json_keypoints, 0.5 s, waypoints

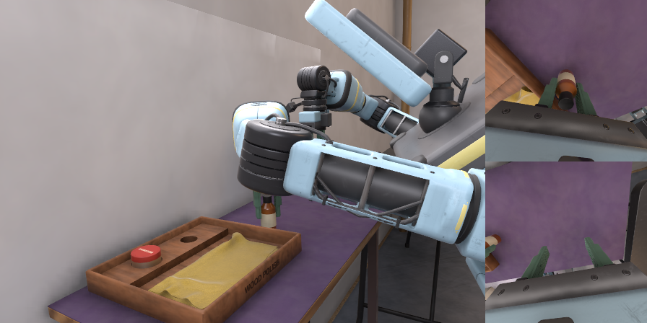R 437 -310 151, 0 0 -100, -25 -97 0, 70. L 516 -63 52, -1 1 -100, -89 -46 0, 34. Base. Camera 289 733 327, 33 -93 -18, -94 -32 -6
{"right": {"points": [436.9, -309.6, 271.5, 448.3, -266.3, 151.4, 425.6, -353.2, 151.5]}, "left": {"points": [516.9, -63.8, 172.4, 492.2, -75.6, 52.4, 540.4, -50.5, 52.3]}, "base": [0.0, 0.0, 0.000]}

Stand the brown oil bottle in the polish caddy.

{"right": {"points": [437.2, -309.7, 271.5, 448.5, -266.3, 151.5, 425.8, -353.2, 151.6]}, "left": {"points": [542.5, -42.2, 228.1, 533.4, -47.2, 108.1, 549.9, -35.8, 108.1]}, "base": [0.1, 0.0, 0.000]}
